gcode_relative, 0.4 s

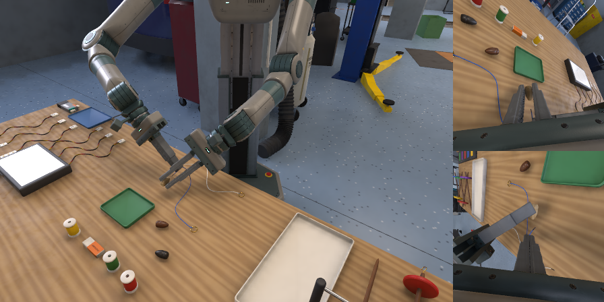R 646 -219 50, 35 60 -72, -39 -61 -69, 0. L 710 -239 48, 25 -79 -56, -36 -61 71, 17. Camera 1314 -65 575, -82 0 -57, -1 100 0

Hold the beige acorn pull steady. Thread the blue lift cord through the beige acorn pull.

T1 G91 G1 X-0.1 Y-0.4 Z-0.1 A0.3 B0.0 C0.1 S0.0
T2 G91 G1 X0.0 Y0.0 Z0.0 A0.0 B0.0 C0.0 S0.0
